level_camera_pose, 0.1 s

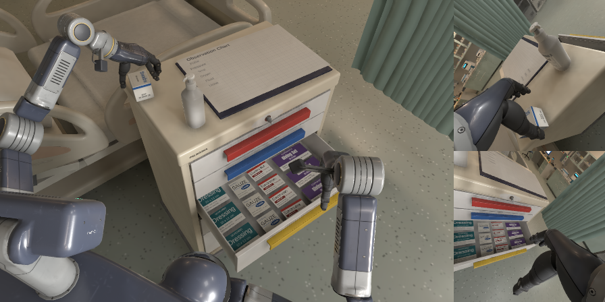R 225 683 435, 0 100 0, 19 0 98, 96, tips 15 -12 123, 21 106 124, 4 106 125, -13 107 122, -28 104 102. L -269 645 785, -4 99 14, -92 1 -38, 88, tips 15 6 124, 20 -95 127, 4 -99 125, -12 -100 122, -28 -99 105. Camera 1165, -1 78 62, 100 2 0
R556671359500600500519500598096t500500500i500500500m500500500r500500500l500500500 L433661446496599514408501462088t500500500i500500500m500500500r500500500l500500500

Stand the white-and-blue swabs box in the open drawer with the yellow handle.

R556675359500600500519500598096 L433666447496599514408501462088t499500500i500496498
